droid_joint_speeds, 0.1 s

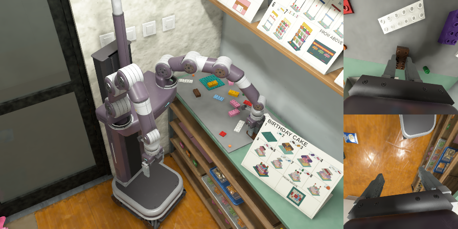R joints 14 14 23 127 0 17 -14, 326 -254 965, 0 0 -100, 0 100 0, 94. L joints 15 66 7 63 0 44 -37, 565 323 859, 0 0 -100, 37 93 0, 26. Torso joints 752. Base. Camera 977 -924 2231, -44 56 -70, 79 61 -2

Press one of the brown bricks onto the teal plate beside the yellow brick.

[-0.01, 0.00, 0.00, 0.00, 0.00, 0.00, 0.01, 0.00, 0.02, 0.04, -0.02, -0.05, 0.00, 0.04, -0.02, 0.86, 0.000, 0.000, 0.000, 0.00]
